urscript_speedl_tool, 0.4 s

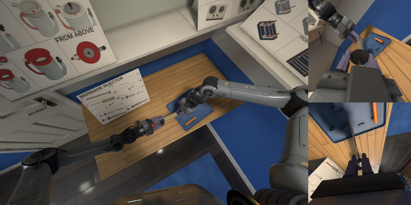R 169 712 202, -31 93 -17, 44 -2 -90, 17. L 44 687 140, 88 18 43, 10 84 -53, 52. Base. Head -9 69. Camera 872, 0 93 36, 100 0 0

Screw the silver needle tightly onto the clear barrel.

speedl(in_tool([-0.002, 0.001, -0.001, -0.29, 0.01, 0.06]), a=5) # right
rq_move(227) # right
speedl(in_tool([0.001, 0.000, -0.003, -0.01, -0.01, 2.08]), a=5) # left
rq_move(140) # left
set_base([0.000, 0.000, 0.000])
set_head([0.00, 0.00])
